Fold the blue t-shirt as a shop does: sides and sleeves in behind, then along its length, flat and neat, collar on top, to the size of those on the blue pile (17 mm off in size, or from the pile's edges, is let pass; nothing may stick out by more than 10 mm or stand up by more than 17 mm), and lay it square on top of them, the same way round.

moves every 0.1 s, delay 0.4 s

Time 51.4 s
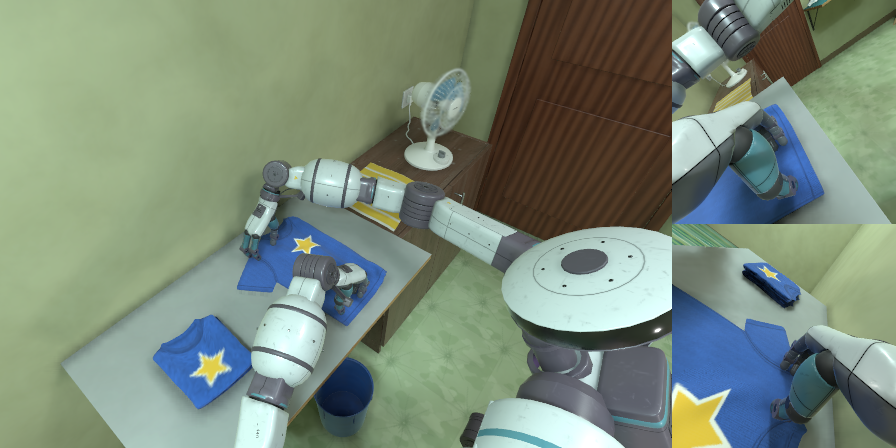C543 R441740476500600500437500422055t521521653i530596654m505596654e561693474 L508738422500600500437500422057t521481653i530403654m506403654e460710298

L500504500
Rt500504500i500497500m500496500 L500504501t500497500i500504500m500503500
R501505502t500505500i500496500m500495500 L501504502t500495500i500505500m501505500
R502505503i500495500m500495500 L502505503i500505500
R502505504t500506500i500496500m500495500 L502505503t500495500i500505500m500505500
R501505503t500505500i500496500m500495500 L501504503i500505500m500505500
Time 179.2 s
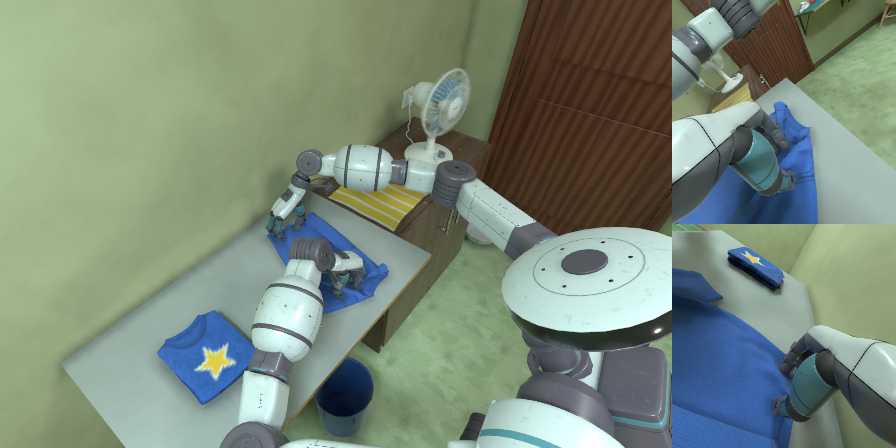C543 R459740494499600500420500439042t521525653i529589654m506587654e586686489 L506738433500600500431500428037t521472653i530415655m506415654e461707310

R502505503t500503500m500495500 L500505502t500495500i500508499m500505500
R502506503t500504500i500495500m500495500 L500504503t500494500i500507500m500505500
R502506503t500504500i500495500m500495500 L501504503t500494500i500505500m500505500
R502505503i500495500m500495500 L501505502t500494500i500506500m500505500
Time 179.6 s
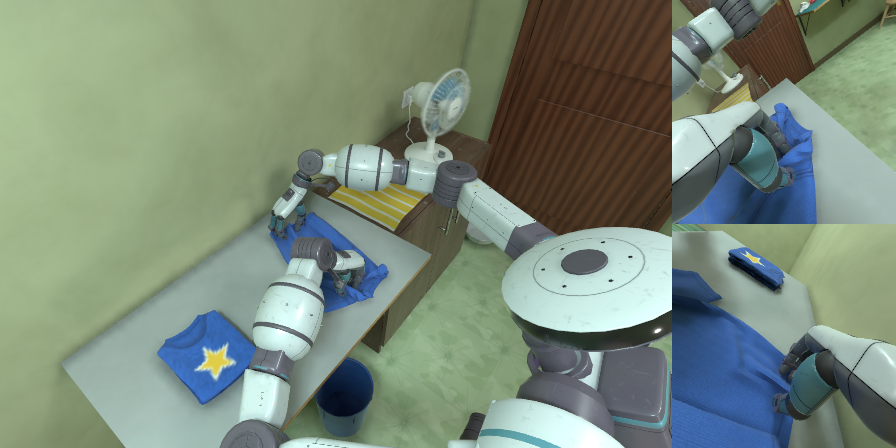C543 R460740495499600500420500439032t521530653i529584654m506581654e587687490 L507738434500600500431500428024t521466654i530423655m506422655e461707311

R502505503t500504500i500495500m500495500 L501505502t500494500i500506500m500505500
R502506503t500504500i500495500m500495500 L501504502t500493500i500506500m500505500
R502506503i501495500m500495500 L501505502t500493499i500507499m500505500
R502505503t500504500i501495500m500495500 L501505503t501492499m500505500
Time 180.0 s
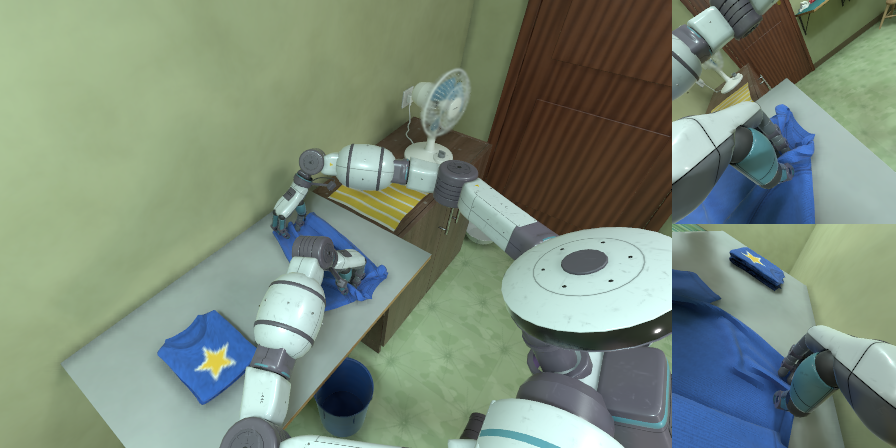C543 R461740496499600500420500439021t521535653i529578655m506574654e588687490 L508738435500600500431500428011t521461654i530431655m506428654e461707312

R502505503t500504500i500495500m500495500 L501505503t501496499m500506500
R502506503t500504500i500495500m500495500 Lt501495499m500501499
Rt500504500i500494500m500495500 L500504502t502482495i499511496m500504497
Rt500504500i500494500m500496500 Lt503471490i499518493m500507496
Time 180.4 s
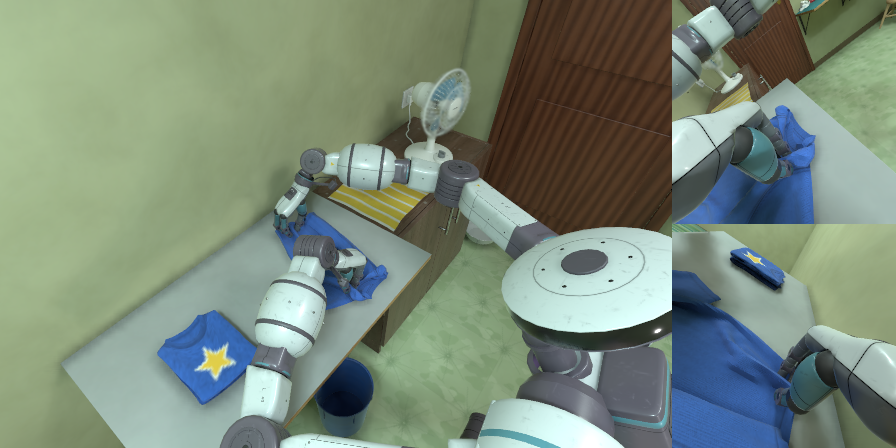C543 R462740496499600500420500439011t521539653i530572655m506568654e589687490 L508738436500600500431500428002t521457654i530436655m506433655e462707313

R500505502t500505500i500494499 L500505501t505463484i499524489m501511494
Rt500506500i500494499
Rt501508498i500494498m500497498 Lt504464485m501510495
R500506501t502520493i499486494m501493496 L500504501
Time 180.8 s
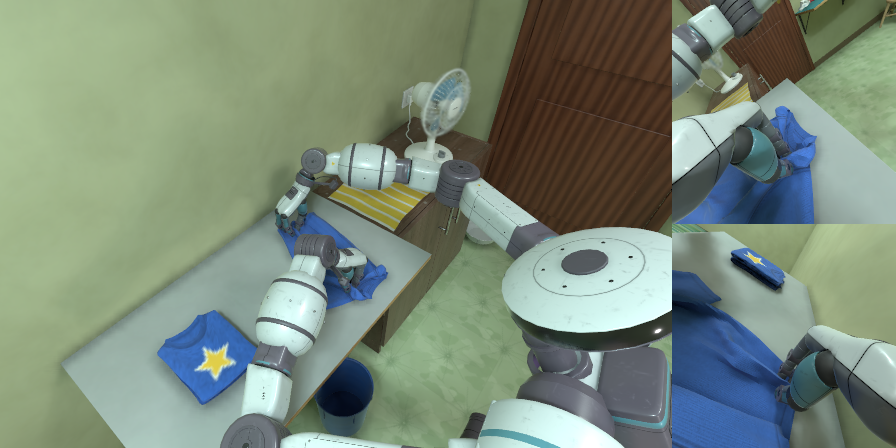C543 R463740497499600500420499439002t521542653i530567655m506563655e589687491 L509738436500600500431499428000t521456654i530437655m506435654e462707314

Rt503531487i498478490m501489494
Rt504534486i498476489m501488494
R500505501
hold
hold
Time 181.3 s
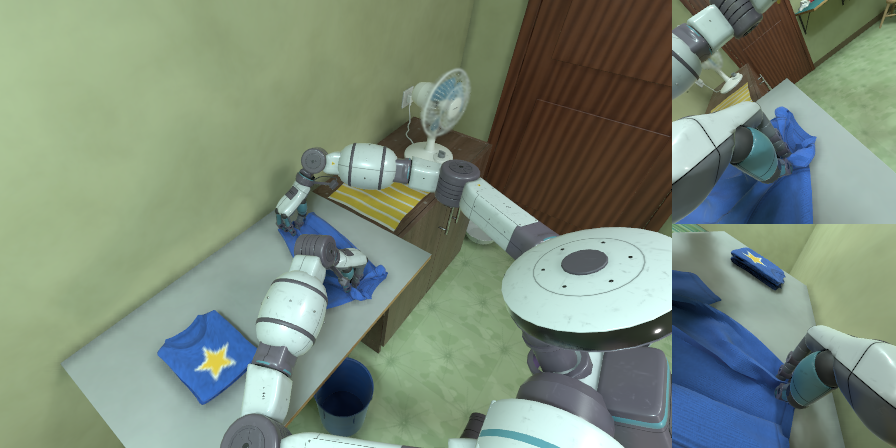C543 R463740497499600500420500439000t522544653i530564655m506561654e589687491 L509738436500600500431500428000t520455654i529437655m506437654e462707314

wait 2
R499501500 L500501501
R498498500 L500497500
R496493499500499500500 L501493500
R496488498500498500500 L501489499500499500500
R496486497500498500500 L501486498
R496486497500498500500 L501486498
R495485497500498500500 L501486499500499500500
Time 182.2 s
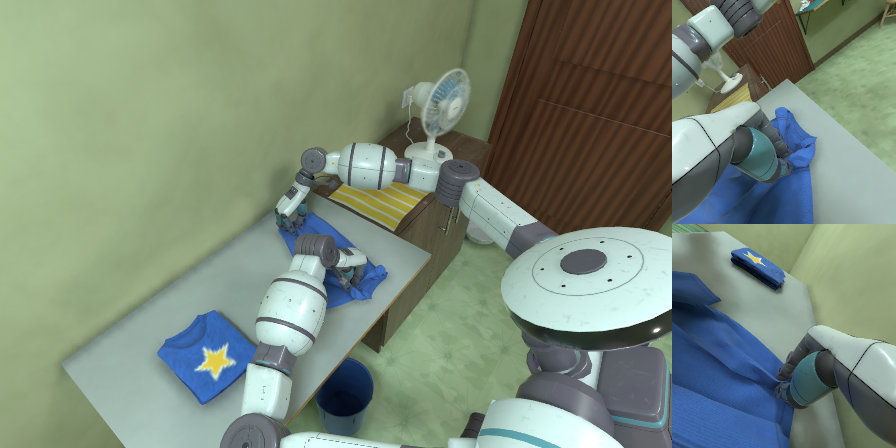C543 R463740497500600500420500439000t522544653i530563655m506560654e589686490 L509738436500600500431500428000t520455654i529437655m506437654e462707314

R495485497500498500500 L500485499
R495485497500498500500 L500484498
R496485497500498500500 L501484498
R496485497500498500500 L502485498500499500500e498489500
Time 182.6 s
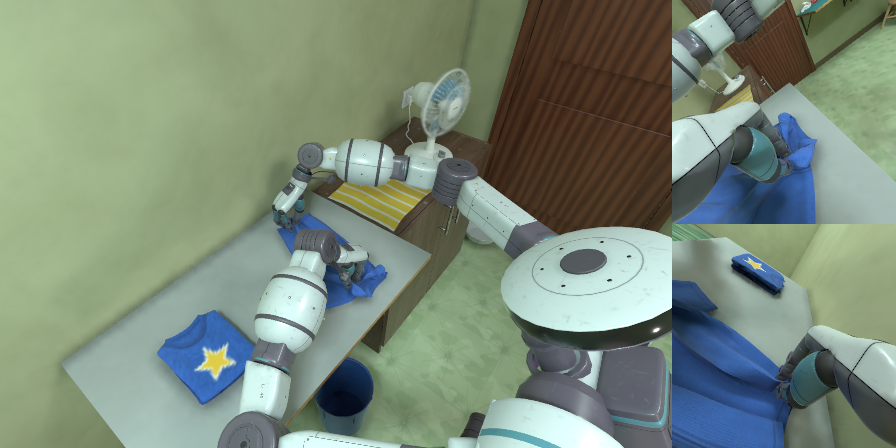C543 R461734496500600500422500437000t522544653i530563655m506560654e586684490 L509732435500600500431500427000t520455654i529437655m506437654e461704314

R495485497500498500500 L501486498
R495486497500498500500 L500487498
R496488497500498499500 L500488498
R497490498 L501490499500499500500
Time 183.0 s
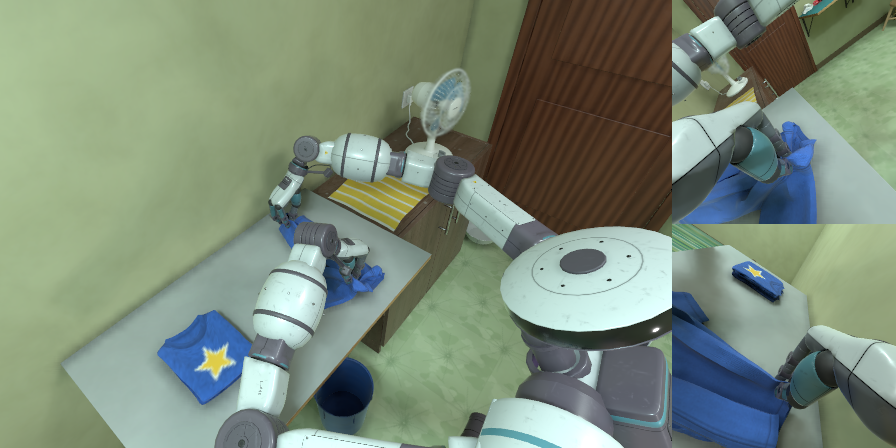C543 R459728495499600500424500435000t522544653i530563655m506560654e583681488 L509726435500600500432500427000t520455654i529437655m506437654e460701314

R498491498500499500500 L501492500
R499495499 L501495500
hold
hold
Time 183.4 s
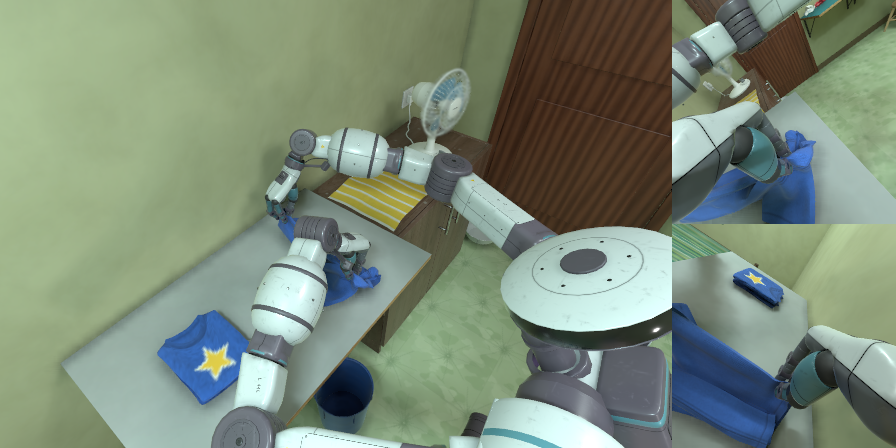C543 R457722494500600500426500433000t522544653i530563655m506560654e580678487 L510720434500600500433500426000t520455654i529437655m506437654e460698314

hold
hold
hold
hold
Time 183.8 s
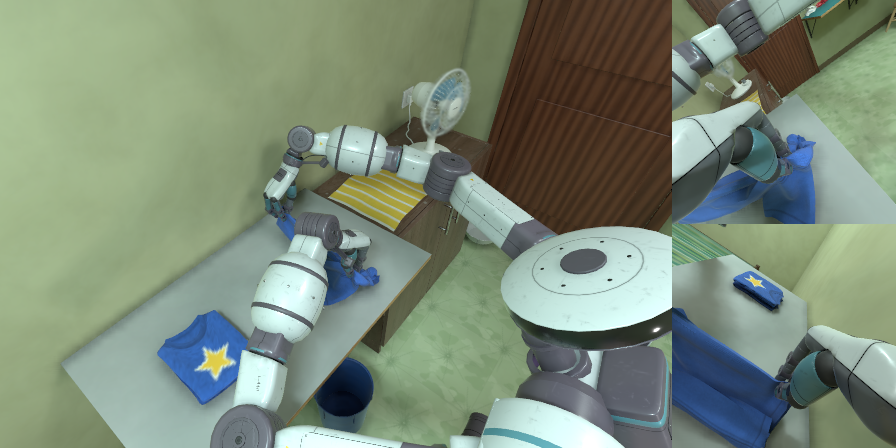C543 R456720493500600500427500432000t522544653i530563655m506560654e579677486 L510718434500600500433500425000t520455654i529437655m506437654e460696314

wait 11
R499498499 L499498499
R499496498500499501500 L499496499
R498492497500499502500 L499492498501499499500
R497489496499499502500 L499489497
R495485494499498503500 L498486496501499499500
R494483492498498504500 L497483495501499499500
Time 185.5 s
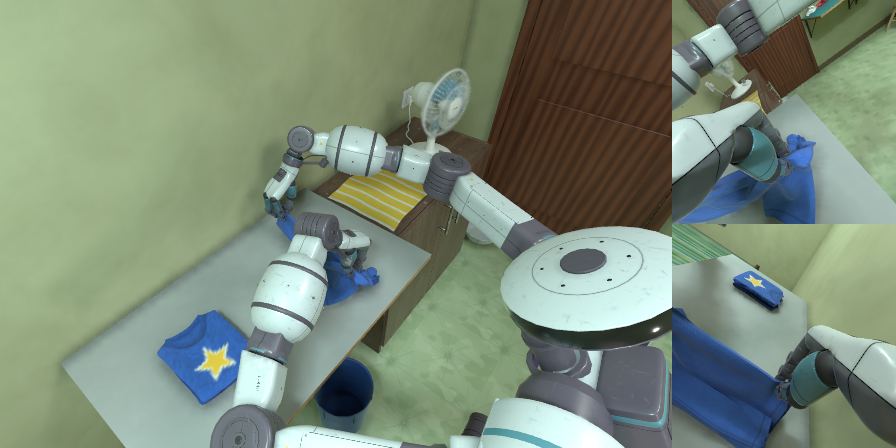C543 R456720493500600500427500432000t522544653i530563655m506560654e579677486 L510717434500600500433500426000t520455654i529437655m506437654e460696314

R494481491498498504500 L496481494501499499500e497490492
R493479490498498504500 L496479493501499499500
R492477488498497505500 L495477492502499498500
R491476487498497505500 L494475491502499498500
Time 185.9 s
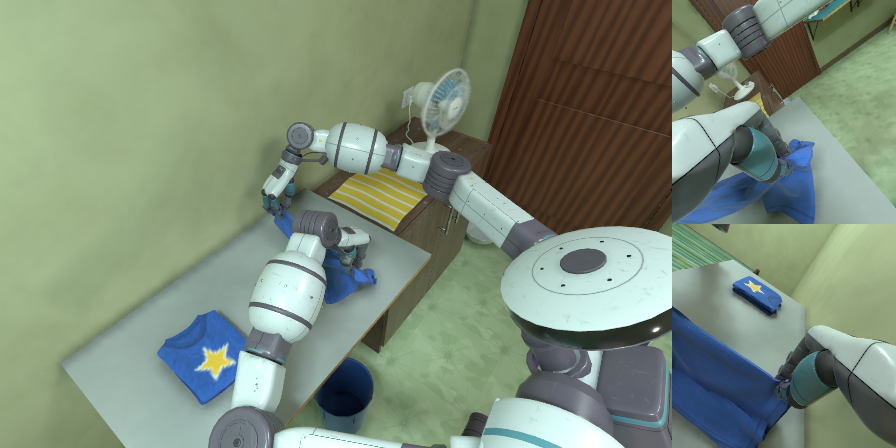C543 R454715491496600499428497430000t522544653i530563655m506560654e578676486 L509713433501600501434501425000t520455654i529437655m506437654e459695313

R490475487498498505500 L493474490502498498500
R490474486497498505500 L493474490502498498500
R490473485497498506500 L493474489502499498500
R489473484497498506500 L492474488502499498500e498489488
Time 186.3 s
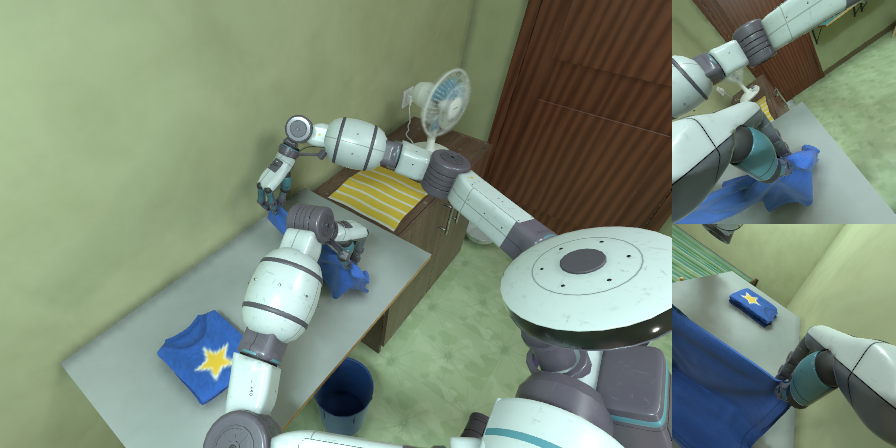C543 R451706487490599496431490428000t522545653i530563655m506560654e577674485 L508704430503600503435504424000t520455654i529437655m506437654e458691310

R488475484497498505500 L491474487502499498500e498488487
R488475483497498505500 L490474486502500498500
R488476483497499506500 L489476485502500498500
R488477484497500505500 L488477484502499498500
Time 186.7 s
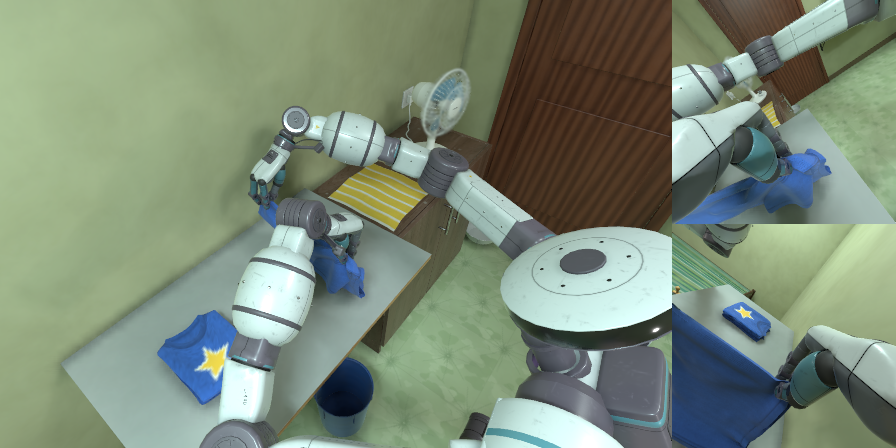C543 R446695481482598492435482426000t522545653i530564655m506560654e575672484 L505693426505600507437509423000t520455654i529437655m506437654e457688306

R487477483497500505500 L488477484502500498500
R487477482497499505500 L487477484502500498500
R487479482497500505500 L486478483e499492485
R487480482497500504500 L487479482501500498500e499492484
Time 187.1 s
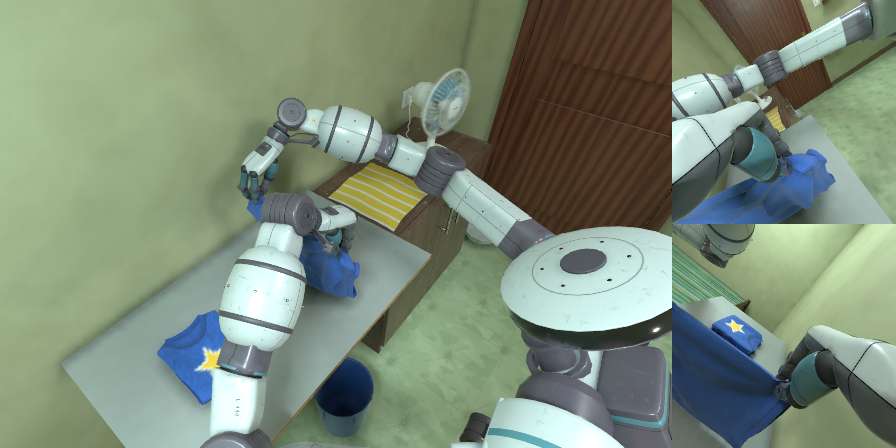C543 R441684473475596487438474426000t522545653i530564655m506560654e571669482 L501682420508599510438513423000t520455654i529437655m506437654e456685300

R487481482497500504500 L487480482502500498500
R487481482497500504500 L487481482502500498500
R487481482498501504500 L486481482502500499500
R487482482498501504500 L486482483502501499500
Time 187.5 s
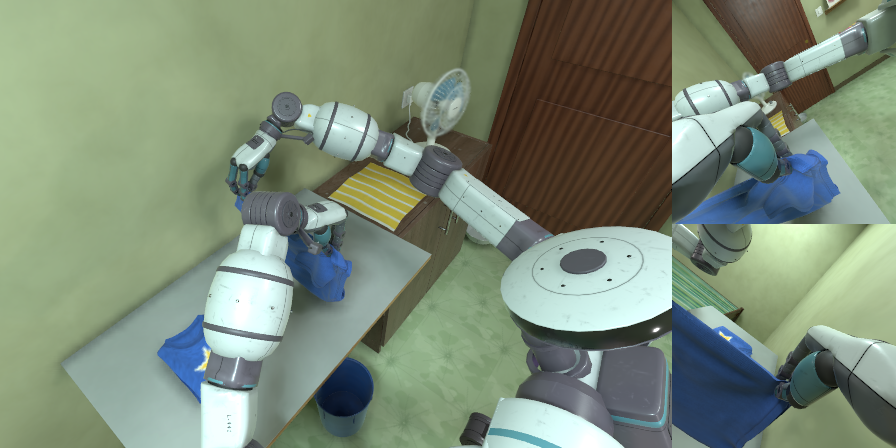C543 R435674466468593483440467427000t522545653i530564655m506560654e568667479 L495672413511599513439517423000t520455654i529437655m506437654e456682294

R487483482498500504500 L487483483501501498500
R487485483497500504500 L486484482501500498500
R487485483497501504500 L486484482501500499500e501494486
R487486483498501503500 L486485483502500499500e501494487
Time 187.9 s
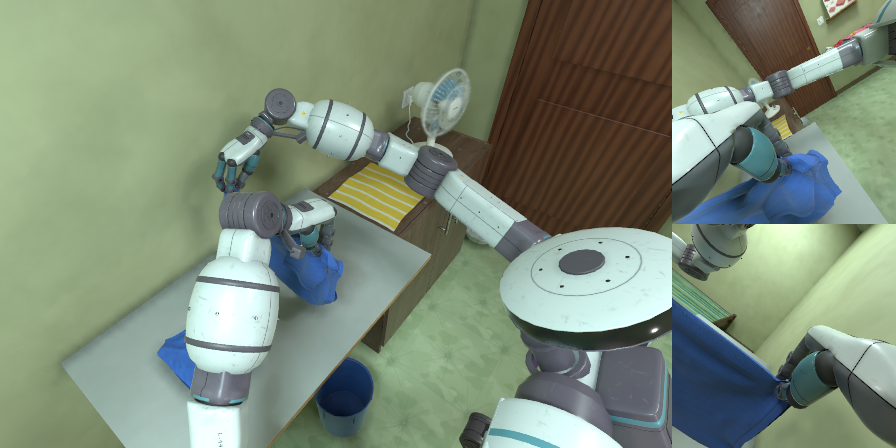C543 R429666458464591480442461428000t522545653i530564655m506560654e563665476 L489664405513598516439521423000t520455654i529437655m506437654e456681288

R488486483498500503500 L488486484e501496489
R488487484498500503500 L488487484501500499500e501497491
R489487486498501503500 L488487485501500498500e501497491
R489488485498501503500 L489488486501500499500e501497492
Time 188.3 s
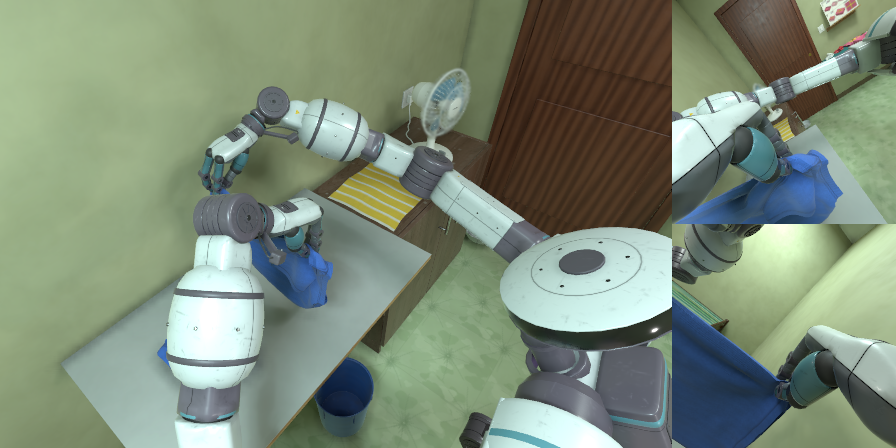C543 R423659451459588477444455430000t522545653i530564655m506560654e559663472 L484657398515597519439524424000t520455654i529437655m506437654e456679283

R490490487 L490490487501500499500e501498493
R491490488499500502500 L491490488501500499500e501498493
R492492489499501502500 L491492489501500499500e501498493
R493494490499501502500 L492493490
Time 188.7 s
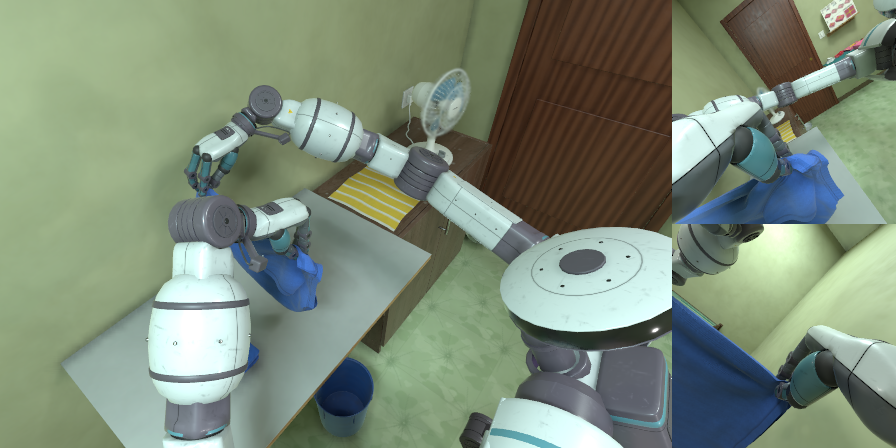C543 R417653444455586475445451432000t522545653i530564655m506560654e555661469 L478651391517596521440527425000t520455654i529437655m506437654e457678278

R494494493499500502500 L494494492
R495496494 L495495494
R496497496 L497497497
R498499497 L498499498501500499500
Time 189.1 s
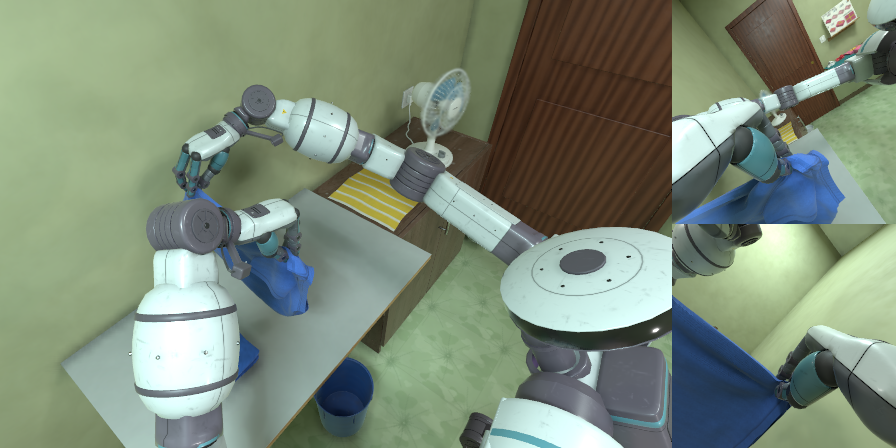C543 R413649438453584474446449433000t522545653i530564655m506560654e552660465 L474646386519596523440529426000t520455654i529437655m506437654e457677275

R499499499 L499499499
L500500499500500500500
hold
hold
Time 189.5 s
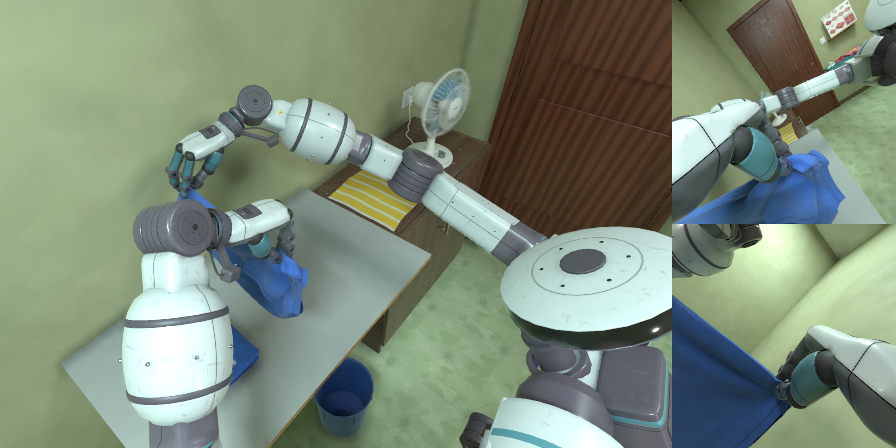C543 R411647435451583473447447434000t522545653i530564655m506560654e550659463 L472644383519595523440530426000t520455654i529437655m506437654e457676274

hold
hold
hold
hold
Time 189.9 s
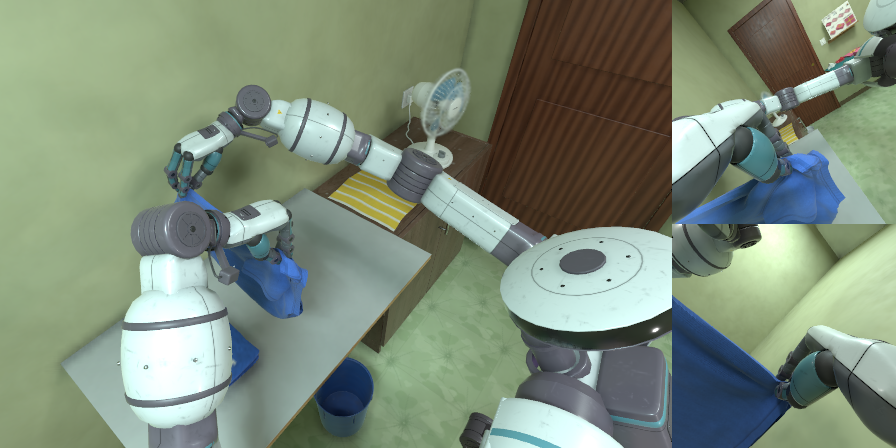C543 R410646435451583473447447434000t522545653i530564655m506560654e550659463 L472644383519595523440530426000t520455654i529437655m506437654e457677273

hold
hold
hold
R500501500 L500501500
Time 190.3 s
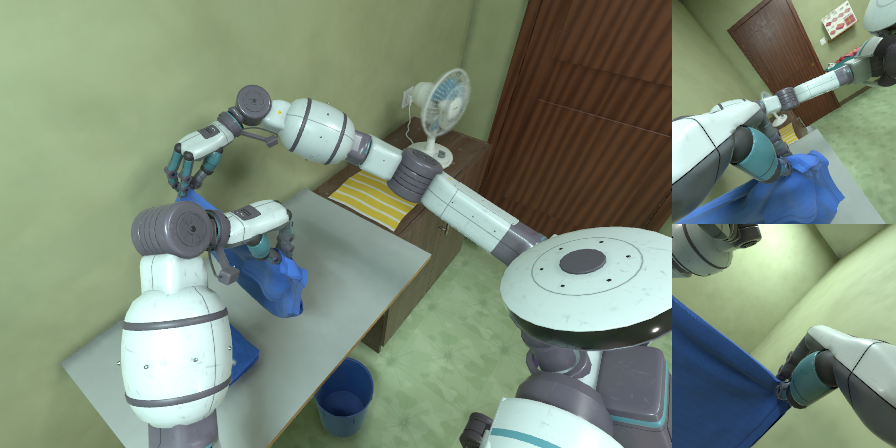C543 R410646435451583473447447434000t522545653i530564655m506560654e550659463 L472644383519595523440530426000t520455654i529437655m506437654e457677273

R500503500 L499502500499500499500
R500506500 L499505500498500499500
R499508500500500499500 L499508501497501498500
R499510501 L500511501496501498500
R499512501500500499500 L500512501495501497500
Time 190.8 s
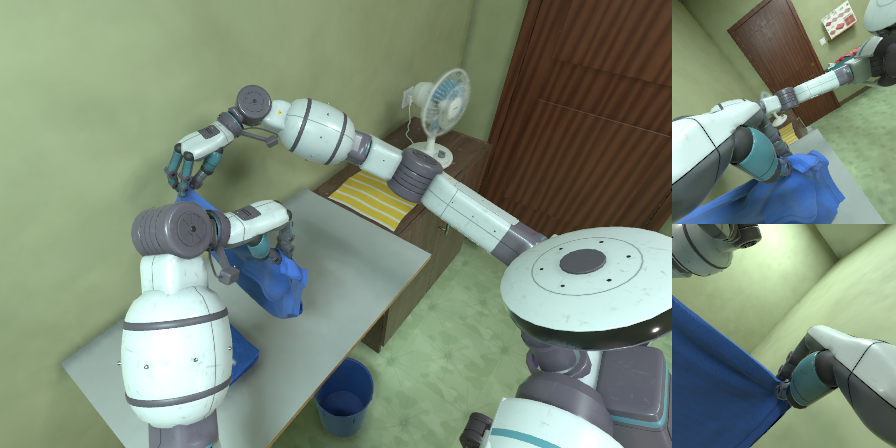C543 R410647435451583473447447434000t522545653i530564655m506560654e550659463 L472645383519595523440530426000t520455654i529437655m506437654e457677273

R500514502500500499500 L500513501494502497500
R501514502500499499500 L500515502494502497500
R502515503500499499500 L501516503494502498500e500503502
R502517503500499498500 L502517504494501498500
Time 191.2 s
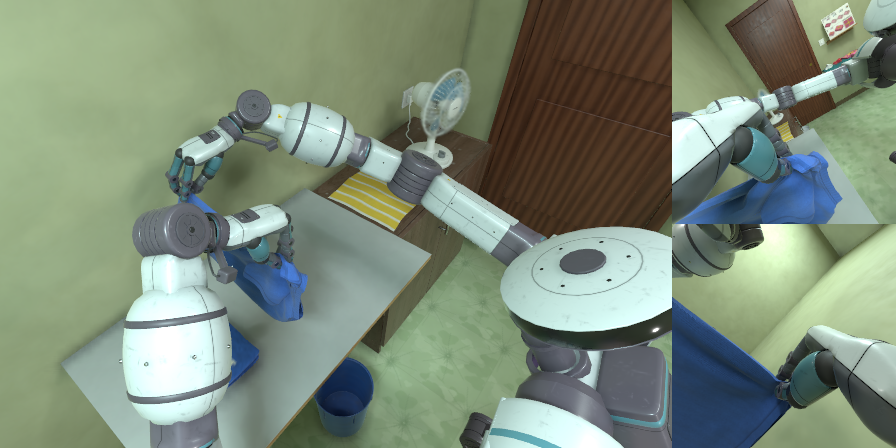C543 R410651435452583473446448434000t522545653i530564655m506560654e550660463 L472648383522596518440528425000t520455654i529437655m506437654e457678274

R503517504 L504517506494501498500
R504516506500500499500 L505517507494501498500
R505516509500500498500 L506517509495501498500
R506516510 L507516510495501498500
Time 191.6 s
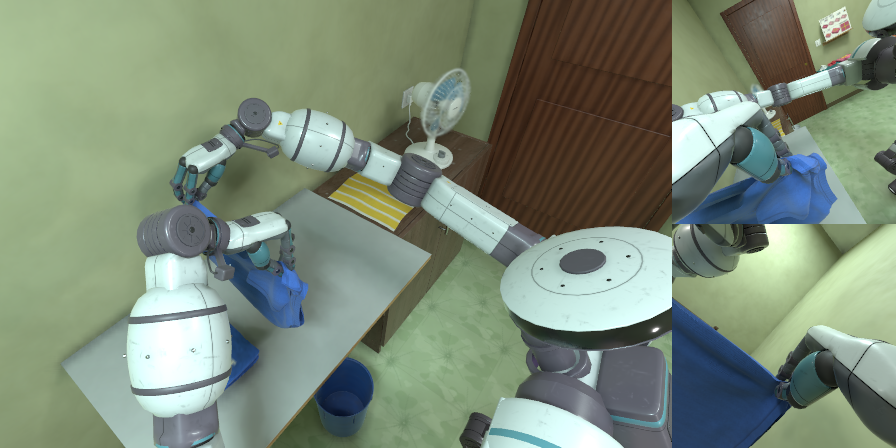C543 R411657436454584473446449433000t522545653i530564655m506560654e551664465 L472655383526596509439524424000t520455654i529437655m506437654e457679276

R508516510501499499500 L508515510496501499500
R509515512501499499500 L509515512496501500500
R510515514 L511515513496501501500e499500510
R511515514500500498500 L512515514497500501500e499499510
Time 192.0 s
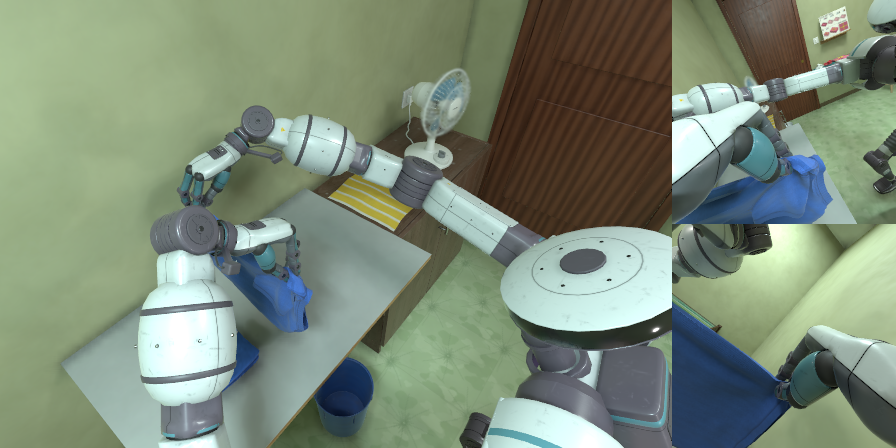C543 R413664439456585473445450433000t522545653i530564655m506560654e553667467 L475662386529596501439520423000t520455654i529437655m506437654e457681280

R511515515 L512514515497500501500
R511513515501499498500 L512514516497500501500
R512514516 L513514516497500501500
R512514516 L513514516498500501500
